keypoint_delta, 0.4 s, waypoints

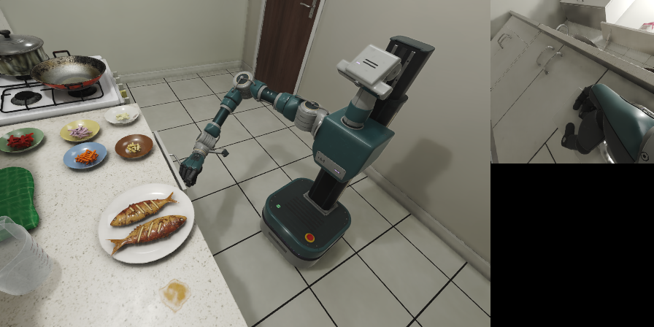R -132 763 587, -20 73 -65, -15 -68 -72, 16, tips 17 25 106, 17 68 107, 6 44 74, -10 40 66, -21 39 60. Camera 783, 9 71 70, 99 -12 0

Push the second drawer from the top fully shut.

R448501468500500501500501501t500500500i500500500m500500500r500500499l500500501
